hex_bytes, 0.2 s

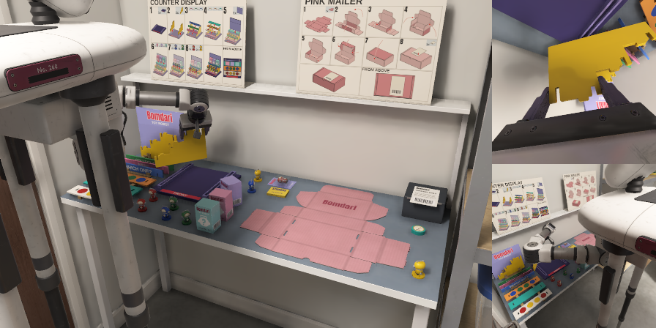R -224 563 1535, -21 76 61, -94 1 -34, 85. Base. Camera 737, -2 41 91, 100 4 0

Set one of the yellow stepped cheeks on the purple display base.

9696FD7376717E86105D7800800800
